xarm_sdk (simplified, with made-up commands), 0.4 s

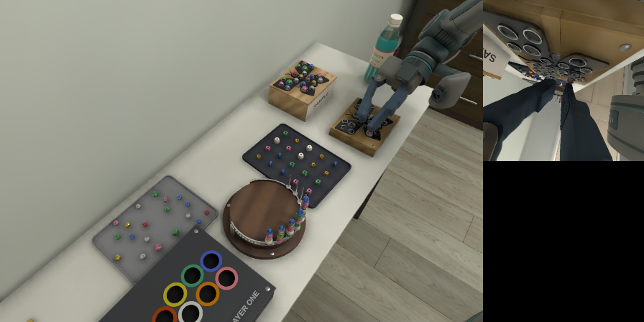R 349 -438 55, 36 78 -51, -91 41 0, 15. Base. Camera 410 145 565, 25 -58 -78, -92 -39 0
arm.set_servo_cartesian([349.4, -437.5, 55.0, -180.0, 59.0, -114.5])
arm.set_gripper_position(139)
base.move(0.0, 0.0, 0.0)

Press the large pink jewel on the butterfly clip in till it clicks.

arm.set_servo_cartesian([349.4, -436.2, 51.5, -180.0, 58.7, -114.4])
arm.set_gripper_position(92)
base.move(-0.1, -0.1, 0.0)
